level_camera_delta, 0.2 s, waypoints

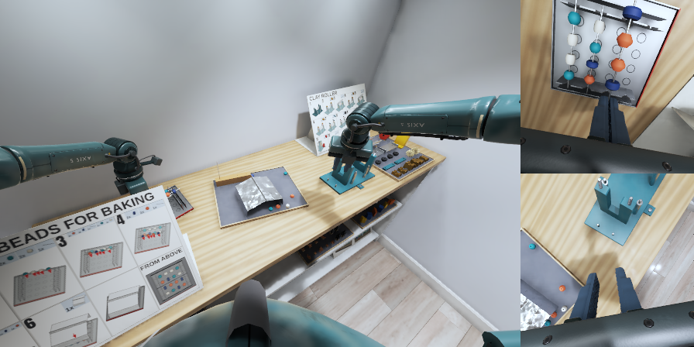R 273 399 494, 9 96 28, 96 -1 -29, 24. L -395 493 412, -7 99 -7, 68 0 -73, 1. Base. Camera 571, 0 65 76, 100 0 0

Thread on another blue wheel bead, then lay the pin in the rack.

R500500500 L499500500500500500499 B500500500
